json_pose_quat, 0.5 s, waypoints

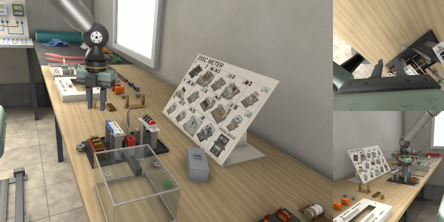R 416 -91 106, 0 -1 -100, 80 -60 0, 32. Base. Camera 229 -834 414, 49 79 -38, 87 -49 10
{"arm": {"position": [0.416, -0.091, 0.106], "rotation": [0.002, 0.895, 0.447, -0.002], "gripper": 0.032}, "base": [0.000, 0.000, 0.000]}

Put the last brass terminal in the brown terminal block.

{"arm": {"position": [0.443, 0.031, 0.083], "rotation": [0.001, 0.989, 0.149, 0.001]}}
